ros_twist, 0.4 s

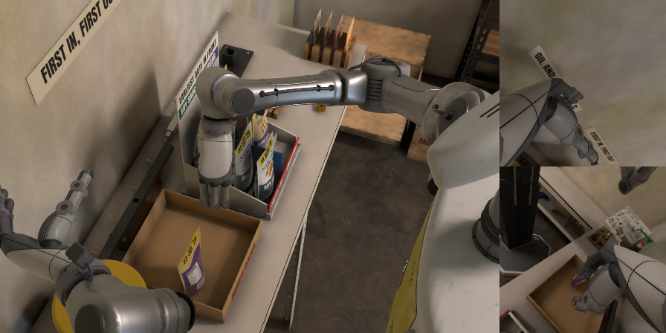R 517 -253 227, 3 -8 -100, -24 97 -9, 46, tips 14 20 134, 25 82 136, 7 82 135, -12 82 131. L 621 91 640, 43 -90 2, -88 -42 24, 104, tips 9 10 133, 25 -112 135, 7 -113 135, -11 -113 131. Base. Camera 199 435 1294, 21 -57 -79, -94 -35 0

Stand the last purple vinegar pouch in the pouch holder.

right_twist: {linear: {x: 0.038, y: 0.160, z: -0.015}, angular: {x: -0.42, y: -0.29, z: 1.69}}
right_gripper: {position: 0.045}
right_thumb: {thumb_x: 0.000, thumb_y: 0.000, thumb_z: 0.000}
right_index: {index_x: 0.000, index_y: 0.000, index_z: 0.000}
right_middle: {middle_x: 0.000, middle_y: 0.000, middle_z: 0.000}
right_ring: {ring_x: 0.000, ring_y: 0.000, ring_z: 0.000}
left_twist: {linear: {x: -0.001, y: 0.003, z: 0.000}, angular: {x: 0.00, y: 0.00, z: 0.00}}
left_gripper: {position: 0.104}
left_thumb: {thumb_x: 0.000, thumb_y: 0.000, thumb_z: 0.000}
left_index: {index_x: 0.000, index_y: 0.000, index_z: 0.000}
left_middle: {middle_x: 0.000, middle_y: 0.000, middle_z: 0.000}
left_ring: {ring_x: 0.000, ring_y: 0.000, ring_z: 0.000}
cmd_vel: {linear: {x: 0.000, y: 0.000}, angular: {z: 0.000}}
